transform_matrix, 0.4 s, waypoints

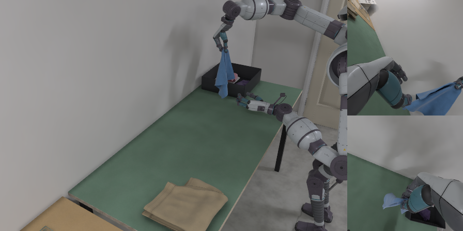R 774 91 1238, -39 7 -92, 90 -19 -40, 0, tips 23 51 154, 32 65 155, 8 62 155. L 567 229 1030, 85 -53 6, -53 -85 0, 45, tips 21 -26 153, 30 -90 154, 6 -91 154. Base. Camera 28 1832 1905, 47 -71 -52, -84 -54 -2
right matrix: 0.208 0.895 -0.394 0.774 0.978 -0.195 0.075 0.091 -0.010 -0.401 -0.916 1.238; gripper: 0.000; thumb: 0.023 0.051 0.154; index: 0.032 0.065 0.155; middle: 0.008 0.062 0.155
left matrix: -0.050 -0.532 0.845 0.567 0.034 -0.847 -0.531 0.229 0.998 0.002 0.061 1.030; gripper: 0.045; thumb: 0.021 -0.026 0.153; index: 0.030 -0.090 0.154; middle: 0.006 -0.091 0.154
base: 0.000 0.000 0.000

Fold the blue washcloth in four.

right matrix: 0.143 0.929 -0.342 0.772 0.981 -0.179 -0.077 0.092 -0.133 -0.325 -0.936 1.237; thumb: 0.026 0.090 0.135; index: 0.028 0.040 0.143; middle: 0.007 0.048 0.147
left matrix: -0.051 -0.532 0.845 0.567 0.035 -0.847 -0.531 0.229 0.998 0.002 0.061 1.030; gripper: 0.044; thumb: 0.021 -0.025 0.153
